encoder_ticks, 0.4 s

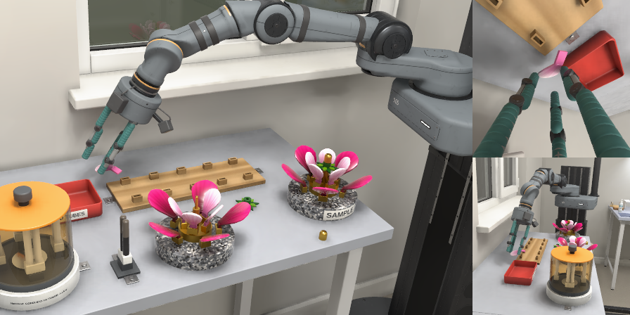R joints 23 -23 74 41 -17 42 -19, 859 -82 70, 48 -7 -88, -16 97 -16, 45. Torso joints 822. Base. Camera 950 1155 746, -28 -84 -47, -96 28 7
2310,1787,2887,2518,1851,2530,1837,45,822,0,0,2048

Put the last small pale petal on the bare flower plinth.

2439,1539,2682,2852,1639,2456,2259,33,821,0,0,2048
